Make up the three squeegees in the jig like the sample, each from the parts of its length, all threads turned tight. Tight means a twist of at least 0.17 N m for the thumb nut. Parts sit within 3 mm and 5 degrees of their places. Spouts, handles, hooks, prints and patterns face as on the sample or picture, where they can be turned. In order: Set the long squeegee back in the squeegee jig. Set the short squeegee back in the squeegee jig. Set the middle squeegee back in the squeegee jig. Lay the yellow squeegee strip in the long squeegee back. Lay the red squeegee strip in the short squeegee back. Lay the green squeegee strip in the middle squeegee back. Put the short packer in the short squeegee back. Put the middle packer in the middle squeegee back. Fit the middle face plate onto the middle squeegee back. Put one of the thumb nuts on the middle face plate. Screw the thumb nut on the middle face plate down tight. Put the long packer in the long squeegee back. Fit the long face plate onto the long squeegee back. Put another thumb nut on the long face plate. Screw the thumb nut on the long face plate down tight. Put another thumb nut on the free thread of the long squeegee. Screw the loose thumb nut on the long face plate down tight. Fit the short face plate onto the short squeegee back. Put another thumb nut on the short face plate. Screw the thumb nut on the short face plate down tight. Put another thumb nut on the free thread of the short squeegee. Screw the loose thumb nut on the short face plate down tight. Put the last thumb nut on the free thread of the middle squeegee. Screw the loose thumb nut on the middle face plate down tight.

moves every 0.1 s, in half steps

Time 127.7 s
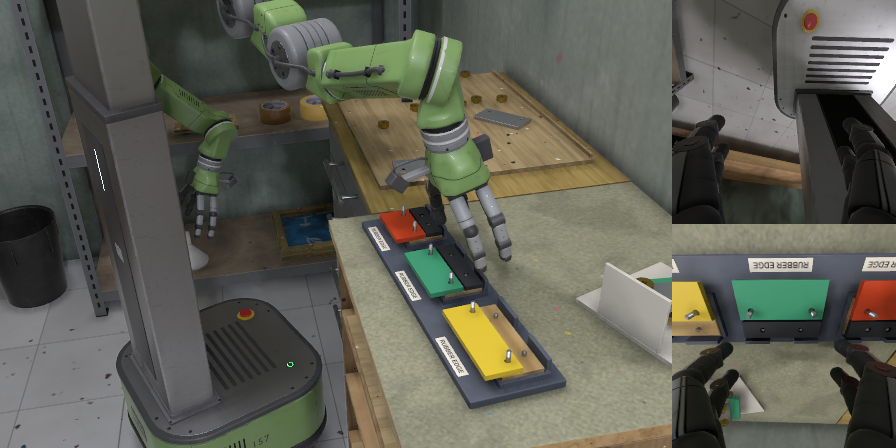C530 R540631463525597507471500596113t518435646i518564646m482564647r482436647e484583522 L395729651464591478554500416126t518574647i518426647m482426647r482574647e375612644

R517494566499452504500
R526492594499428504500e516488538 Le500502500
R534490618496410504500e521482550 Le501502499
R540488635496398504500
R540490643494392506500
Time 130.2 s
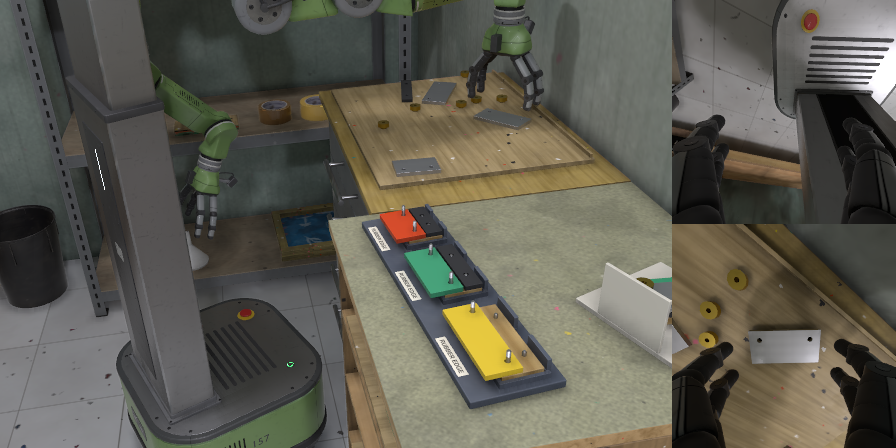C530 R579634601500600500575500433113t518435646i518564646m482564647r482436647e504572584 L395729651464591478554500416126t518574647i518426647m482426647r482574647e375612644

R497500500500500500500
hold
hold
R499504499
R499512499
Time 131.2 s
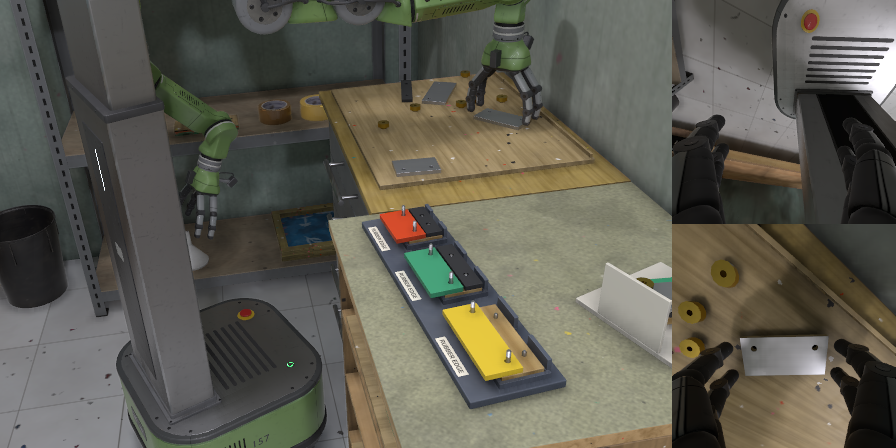C530 R579643601500600500575500433113t518435646i518564646m482564647r482436647e504576584 L395729651464591478554500416126t518574647i518426647m482426647r482574647e375612644

R499518499
R499506501
hold
hold
Rr500499499
Rt500503500i500496500m500498499r500502499
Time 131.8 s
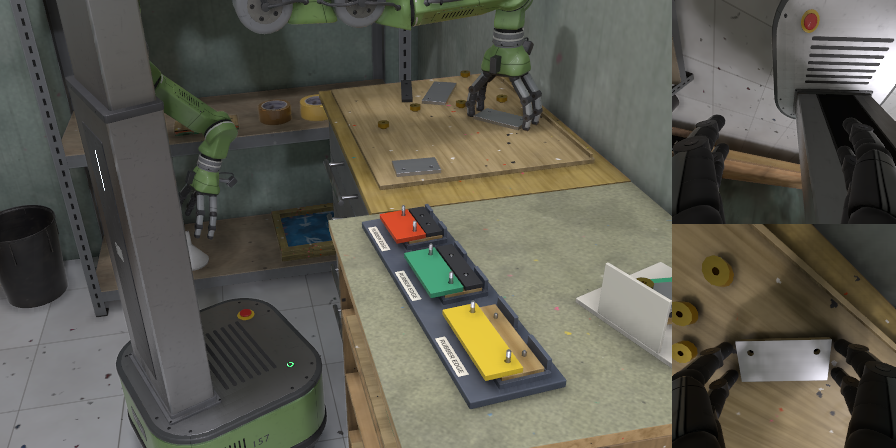C530 R579645601500600500575500433113t518435646i518564646m482564647r482436647e504577584 L395729651464591478554500416126t518574647i518426647m482426647r482574647e375612644

Rt500509500i500491500m500492500r500508500
Rt500512500i500487500m500488500r500513500
Rt500511500i500487500m500487500r500514500
Rt500496501i500499501m500499501r500514501
Rt500500502i500492502m500494502r500506502
Rt500505502i500486502m500488502r500511502
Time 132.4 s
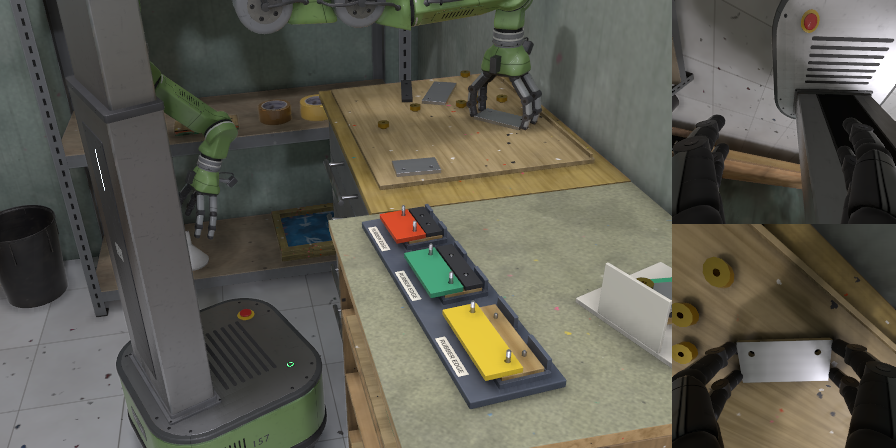C530 R580645601500600500575500433104t518440647i518560646m482560646r482441646e504577584 L395729651464591478554500416126t518574647i518426647m482426647r482574647e375612644

Rt500507501i500484502m500485502r500513502
R496502499
R496494499m500487501
R496482499i500487501m500488501
R497462500
R499446499500502500500
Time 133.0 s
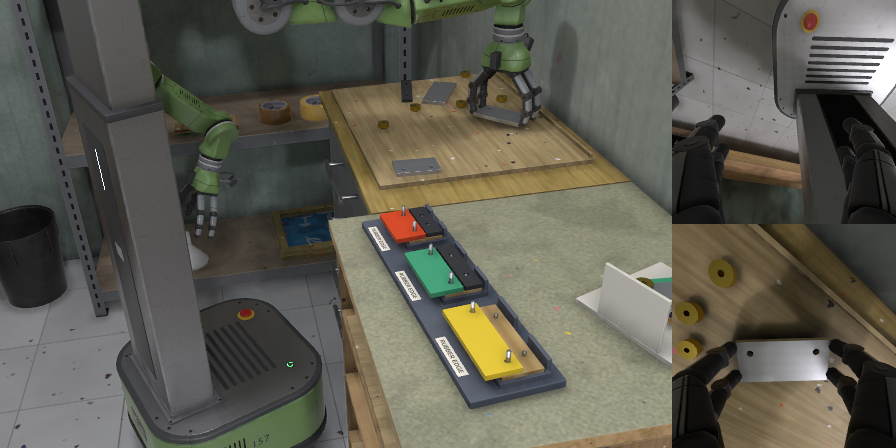C530 R579641601500600500575500433102t518440647i518558647m482558647r482441646e504576584 L396729651464591478554500416126t518574647i518426647m482426647r482574647e375612644

R496442493500506500500
R491448483500512500500
R483464459500530500500
R479476433500550500500
R468484400499574501500e467506460 Le500502500
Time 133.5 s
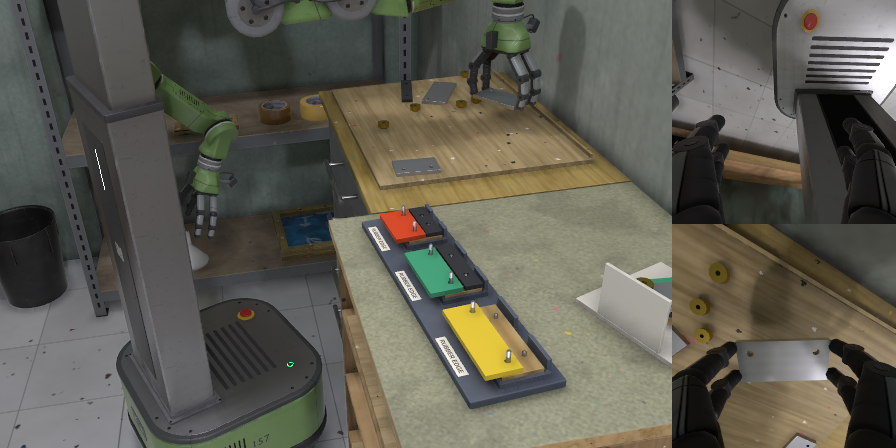C530 R577631593501600500559500419102t518440647i518558647m482558647r482441646e500573580 L395729651464591477554500416126t518574647i518426647m482426647r482574647e375612644

R459488378500592503500e459510453
R453490364501602501500e458516449
R451490357500606500500e459516450
R451492357499608501500
R450494358497608503500
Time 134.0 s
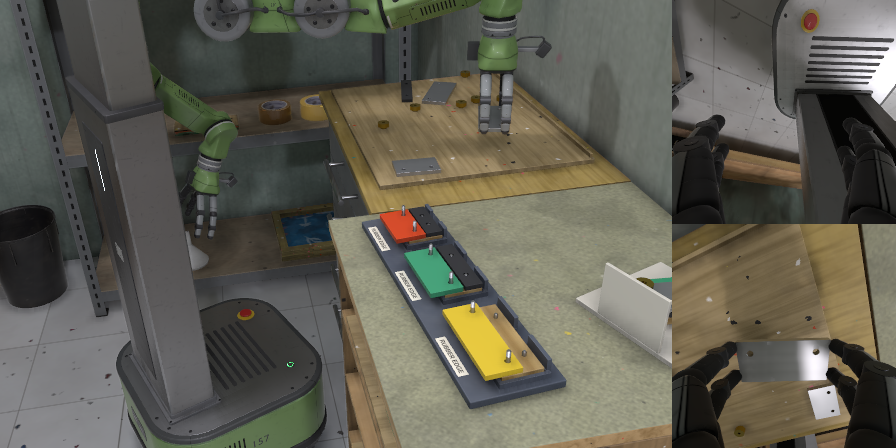C530 R565628559501600501474501403102t518440647i518558647m482558647r482441646e489577568 L395729651464591478554500416126t518574647i518426647m482426647r482574647e375612644

R451496357497610503500
R453498355499610501500
R453500355499608501500
R450502355499608501500
R451504357499608501500
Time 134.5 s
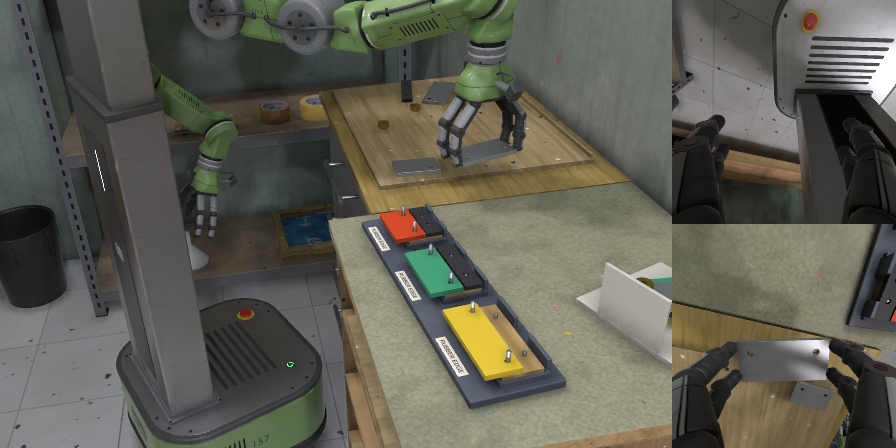C530 R553628522500600501405500468102t518440647i518558647m482558647r482441646e486580555 L395729651464591478554500416126t518574647i518426647m482426647r482574647e375612644

R451506357499608501500
R451508357497608500500
R451510357497608500500
R453510361499604501500
R456510367499600501500
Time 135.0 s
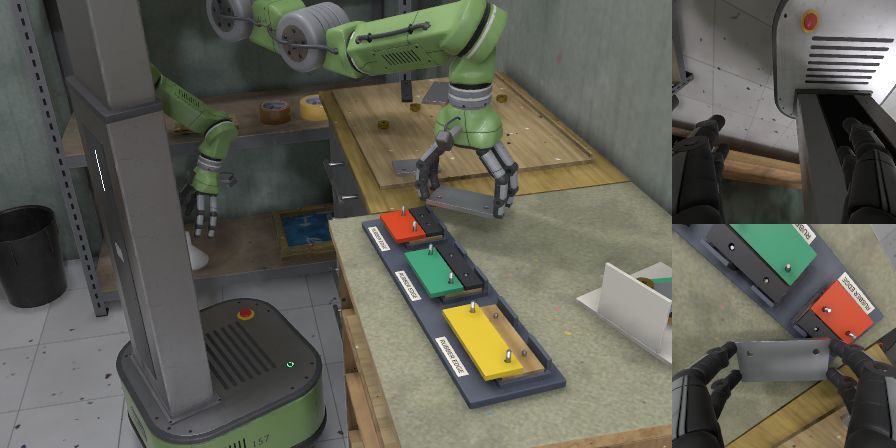C530 R541631485500600501420499560102t518440647i518558647m482558647r482441646e487582538 L395729651464591478554500416126t518574647i518426647m482426647r482574647e375612644

R459510381497590500500
R467508399497578500500
R476504424497558500500
R483502448497540500500
R489502471497522500500
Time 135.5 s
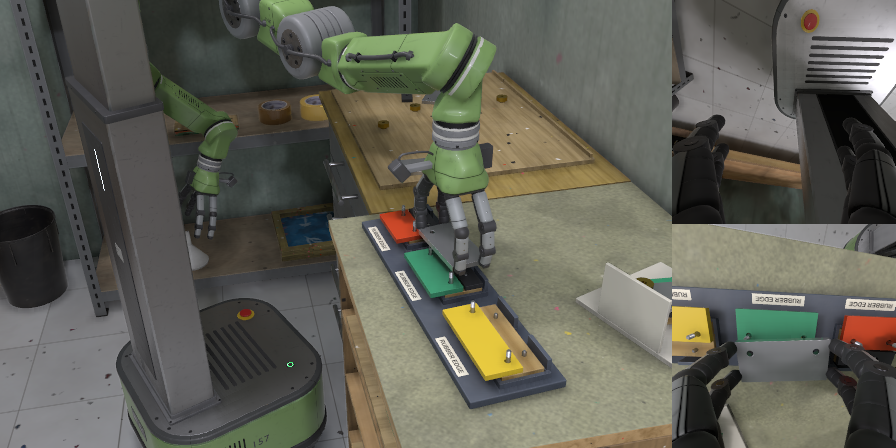C530 R533634461500600501470499595102t518440647i518558647m482558647r482441646e488579523 L395729651464591478554500416126t518574647i518426647m482426647r482574647e375612644

R495500487497510500500
R499498499
hold
hold
hold
R499500501500502500500
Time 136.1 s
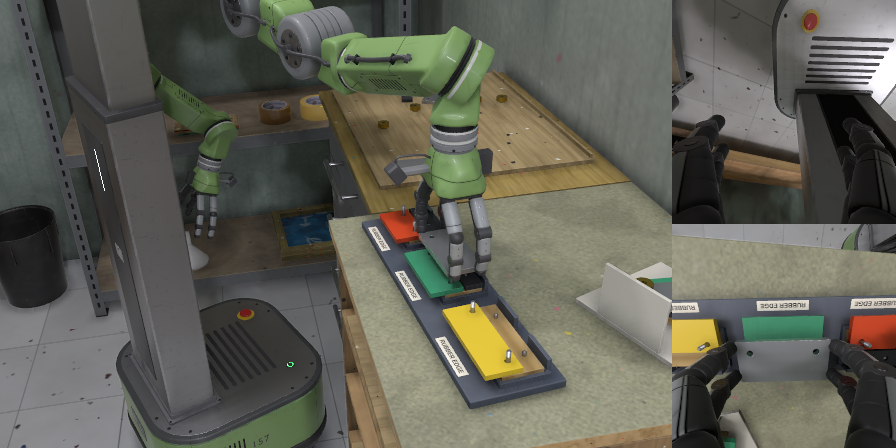C530 R532634459500600500474500597102t518440647i518558647m482558647r482441646e488579522 L395729651464591478554500416126t518574647i518426647m482426647r482574647e375612644

R497504503
R497506503
R497508503
R499508501
R499506501
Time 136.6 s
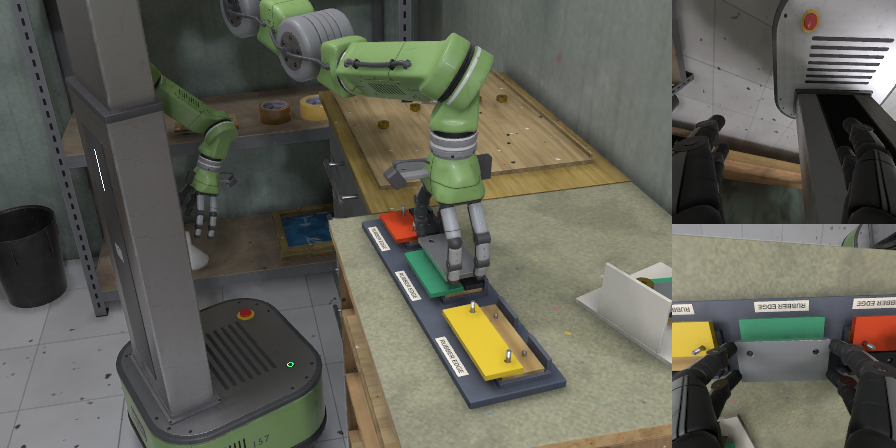C530 R532636459500600500475500597102t518440647i518558647m482558647r482441646e488580522 L395729651464591478554500416126t518574647i518426647m482426647r482574647e375612644

hold
hold
hold
R500504503
R500510503
R499512501
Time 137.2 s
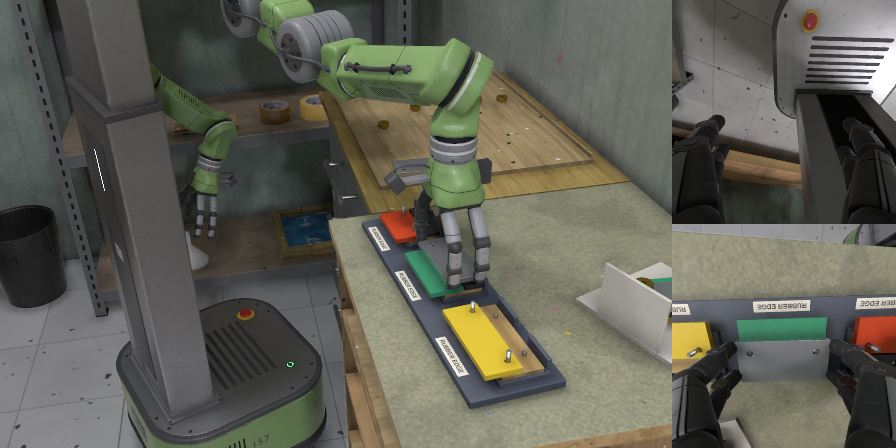C530 R532638459500600500475500597102t518440647i518558647m482558647r482441646e488581522 L395729651464591478554500416126t518574647i518426647m482426647r482574647e375612644

R499510501
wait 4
R499500501
hold
R497500503
hold
hold
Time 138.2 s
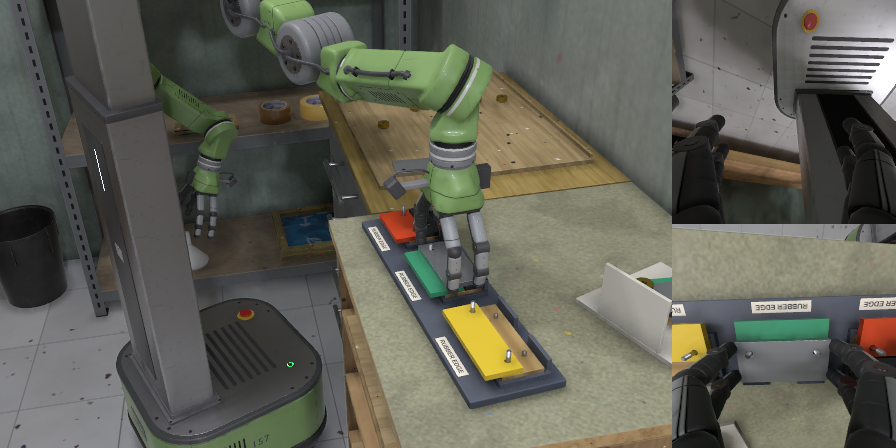C530 R532639459500600500475500597102t518440647i518558647m482558647r482440646e488581522 L395729651464591478554500416126t518574647i518426647m482426647r482574647e375612644

hold
R499502501t500504501i500494501m500495501r500507501
Rt500501500i500500501m500500501r500500501
Rt500499500i500501500m500501500r500499500
Rt500498500i500501500m500501500r500498500
Rt500497500i500502500m500502500r500498500
Rt500497500i500503500m500503500r500497500
Rt500497500i500504500m500504500r500497500
hold
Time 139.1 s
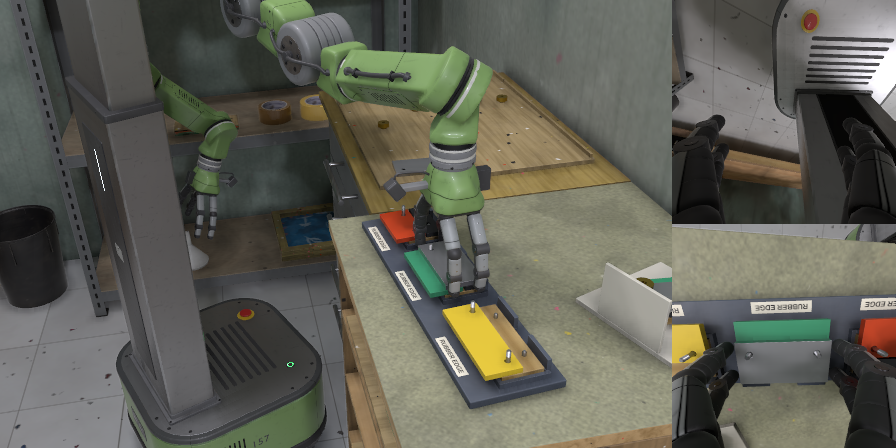C530 R532640459500600500475500597112t518435647i518563647m482563647r482436646e488582522 L395729651464591478554500416126t518574647i518426647m482426647r482574647e375612644

Ri500502500m500502500
hold
R499494501t500501500
R499488501
R499478501
R500464503
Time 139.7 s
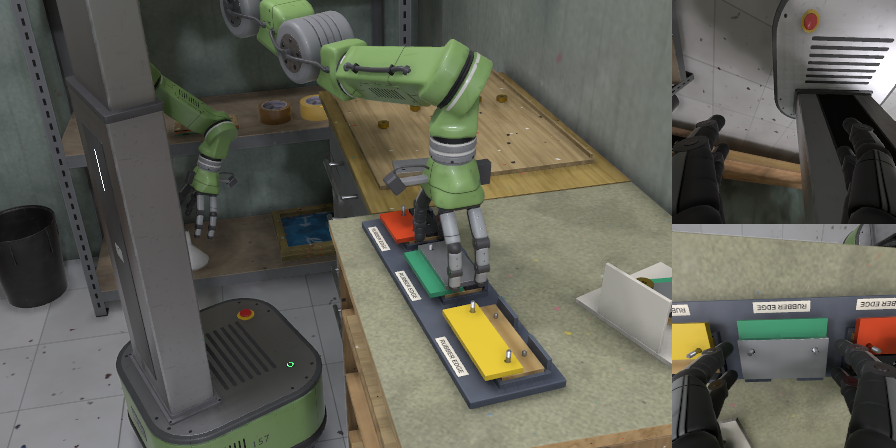C530 R532637459500600500475500597112t518436647i518564647m482564647r482435646e488581522 L395729651464591478554500416126t518574647i518426647m482426647r482574647e375612644

R500462503
R499468501
R499480501
hold
hold
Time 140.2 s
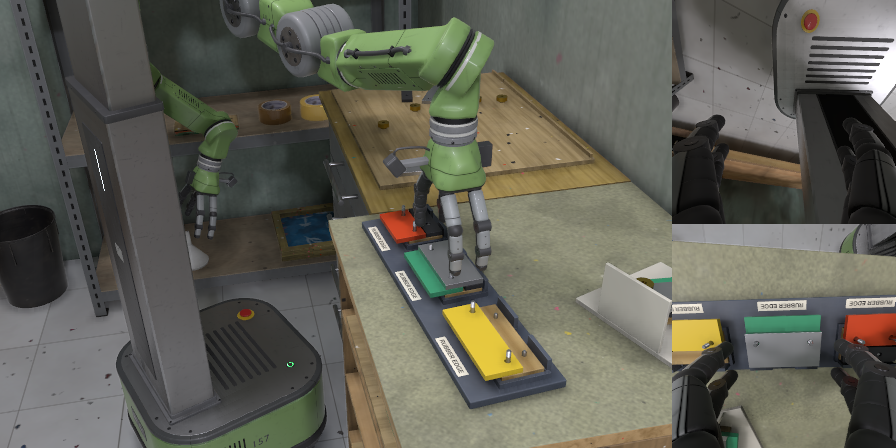C530 R532631459500600500475500597112t518436647i518564647m482564647r482435646e488578522 L395729651464591478554500416126t518574647i518426647m482426647r482574647e375612644

hold
R500498508500498500500t500505500i500495500m500495500r500507501
R502496518500496500500t500511500i500489500m500489500r500512501
R511496541500490500500t500511499i500488500m500489500r500513500
R519494567499484499500t500508500i500488500m500489500r500511500
R526492600500476500500t500505500i500488500m500489500r500511500
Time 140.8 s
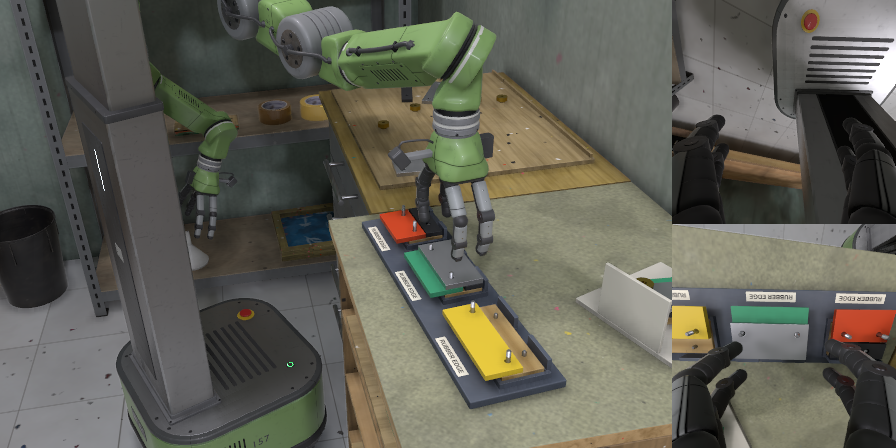C530 R534631467500600500469500595089t518447647i518552647m482553647r482448647e487581527 L395729651464591478554500416126t518574647i518426647m482426647r482574647e375612644

R535490625500472500500t500504500i500488500m500488500r500512500
R541490639501468501500t500505500i500488500m500488500r500512500
R542492645503466500500t500507500i500488500m500488500r500511500
R542494648503464500500t500509500i500488500m500488500r500512500
R542494648503464500500t500509500i500488500m500488500r500512500
